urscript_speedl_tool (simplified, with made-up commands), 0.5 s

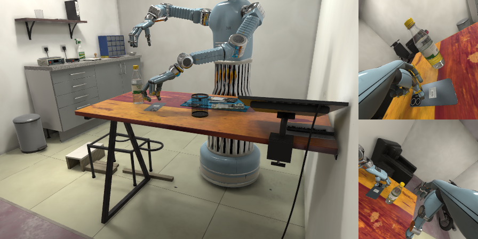R -219 34 1472, 0 100 0, -52 0 -86, 108, tips 16 23 127, 25 155 127, 7 155 127, -11 156 122, -28 155 104. L -137 294 1186, -1 100 0, 99 1 14, 33, tips 16 -65 127, 26 -114 127, 6 -114 127, -9 -63 72, -21 -61 63. Camera 1067, -1 33 94, 100 3 0

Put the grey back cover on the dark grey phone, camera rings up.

right: speedl(in_tool([0.000, 0.000, 0.000, 0.00, 0.00, 0.00]), a=5)
right: rq_move(0)
right: set_thumb([0.000, 0.000, 0.000])
right: set_index([0.000, 0.000, 0.000])
right: set_middle([0.000, 0.000, 0.000])
right: set_ring([0.000, 0.000, 0.000])
right: set_little([0.000, 0.000, 0.000])
left: speedl(in_tool([-0.004, -0.002, 0.022, 0.00, 0.00, 0.00]), a=5)
left: rq_move(177)
left: set_thumb([0.000, 0.000, 0.000])
left: set_index([0.000, 0.000, 0.000])
left: set_middle([0.000, 0.000, 0.000])
left: set_ring([0.000, 0.000, 0.000])
left: set_little([0.000, 0.000, 0.000])
